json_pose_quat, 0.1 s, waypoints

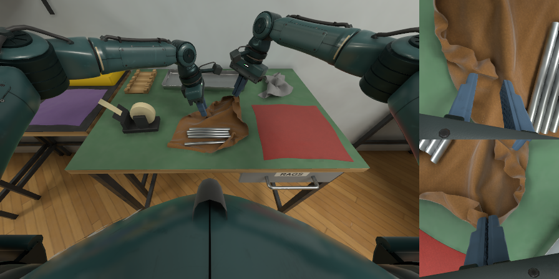R 602 -100 911, 0 27 -96, 65 73 21, 2. L 562 22 862, 5 -26 -97, -100 1 -6, 30. Base. Head 0 50. Camera 106 0 1226, 64 0 -77, 0 -100 0
{"right": {"position": [0.602, -0.100, 0.911], "rotation": [0.047, -0.345, -0.929, -0.128], "gripper": 0.002}, "left": {"position": [0.562, 0.022, 0.862], "rotation": [0.072, 0.694, -0.708, 0.111], "gripper": 0.030}, "base": [0.000, 0.000, 0.000], "head": [0.001, 0.872]}

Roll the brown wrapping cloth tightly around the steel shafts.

{"right": {"position": [0.603, -0.100, 0.911], "rotation": [0.046, -0.348, -0.927, -0.128], "gripper": 0.000}, "left": {"position": [0.563, 0.020, 0.841], "rotation": [0.071, 0.694, -0.707, 0.112]}, "head": [0.003, 0.872]}
